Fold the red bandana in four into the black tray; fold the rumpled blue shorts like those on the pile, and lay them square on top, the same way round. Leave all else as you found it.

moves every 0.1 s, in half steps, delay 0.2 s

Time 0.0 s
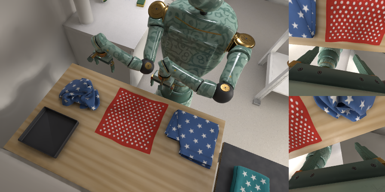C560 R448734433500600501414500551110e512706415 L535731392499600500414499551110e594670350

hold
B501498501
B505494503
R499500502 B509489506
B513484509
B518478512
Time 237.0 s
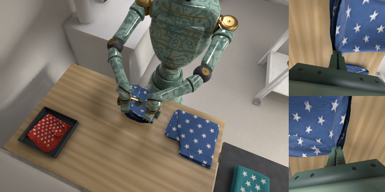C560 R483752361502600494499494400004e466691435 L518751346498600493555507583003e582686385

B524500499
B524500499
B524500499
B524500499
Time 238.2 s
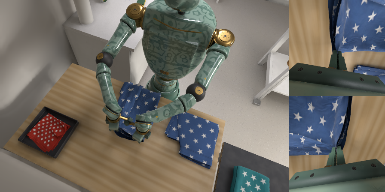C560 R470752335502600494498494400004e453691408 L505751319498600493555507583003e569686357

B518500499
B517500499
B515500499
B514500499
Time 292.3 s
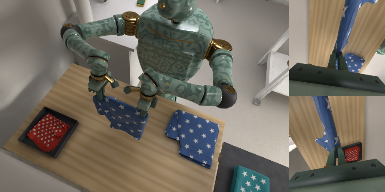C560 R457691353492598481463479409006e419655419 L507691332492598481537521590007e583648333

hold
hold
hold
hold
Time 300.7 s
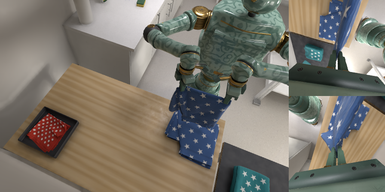C560 R555694365505599487522486403007e519664431 L605687345505598483538514591007e674643355

R498510448 L498508448
R497510449 L499510446
R497510449499502502500 L498510445
R498510448 L498510445498502499500
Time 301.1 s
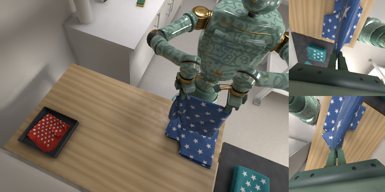C560 R555696355505599487522486403006e524666423 L604690335506598483539513591007e672648354

R497510446 L499508446
R495510448 L499510446
R497510449 L497510446
R498510448 L498508445
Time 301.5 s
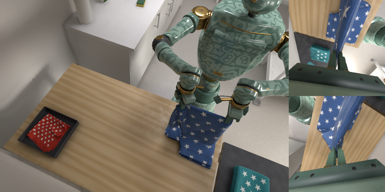C560 R554699343505599487521487403007e532667415 L603692323506598483539513591007e667652355

R497508449 L498508448
R498508455 L500508452
R498508460 L499506459
R498504470 L499504469
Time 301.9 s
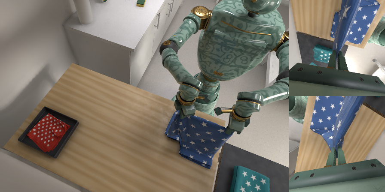C560 R553701332505599488521487403007e542666407 L602695311506598484539513591007e659654359

R498502480 L499502479
L501498488
R500498497
R500496500499500502500
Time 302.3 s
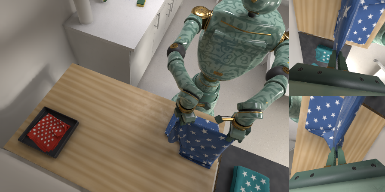C560 R553703326505599487521486403007e548665403 L602696305506598483539513591007e650654364

hold
hold
hold
hold
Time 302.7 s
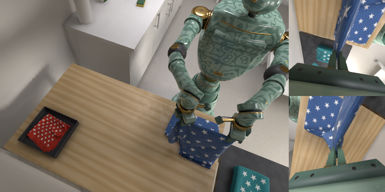C560 R553703326505599487521486403007e548665403 L602696305506598483539513591007e651654364

L502498501
hold
hold
hold
hold
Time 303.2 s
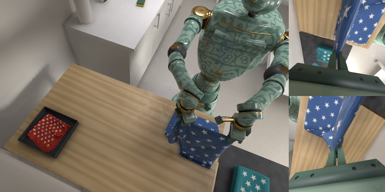C560 R553703326505599487521486403007e548665403 L602696305506598483539514591007e651654364

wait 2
R500508503 L502506501497502500500
R500518503497500500500 L502516501
R502526504496500499500 L503528502497500500500
R501532508496500499500 L502532507496500502500
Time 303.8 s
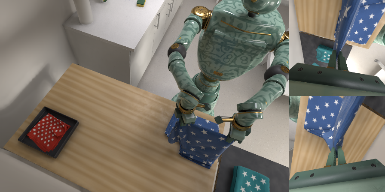C560 R553704326505599486521486403007e547667404 L602697305506598482540515590007e654655362

R503534512493500499500 L506534512493500502500
R508534516493500499500 L509534515492502504500
R508530522493500499500 L509530520492502504500
R510526523491498498500 L511526524493500505500
